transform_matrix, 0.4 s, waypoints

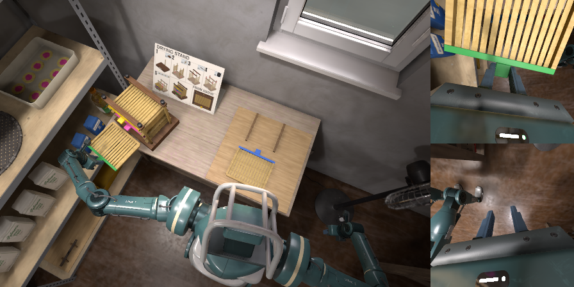R 268 -470 478, -8 8 -99, 31 -95 -10, 36. L 110 778 601, 30 -8 -95, -26 -97 0, 29. Base. Camera 6 66 1850, 33 14 -93, 40 -92 0
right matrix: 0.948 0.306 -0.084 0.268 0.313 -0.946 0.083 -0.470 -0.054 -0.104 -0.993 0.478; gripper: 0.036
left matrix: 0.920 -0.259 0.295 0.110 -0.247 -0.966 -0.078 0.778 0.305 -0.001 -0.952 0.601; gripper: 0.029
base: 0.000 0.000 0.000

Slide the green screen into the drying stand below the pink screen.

right matrix: 0.948 0.306 -0.084 0.268 0.313 -0.946 0.083 -0.470 -0.054 -0.105 -0.993 0.478
left matrix: 0.924 -0.250 0.290 0.199 -0.238 -0.968 -0.075 0.755 0.300 0.000 -0.954 0.594; gripper: 0.000
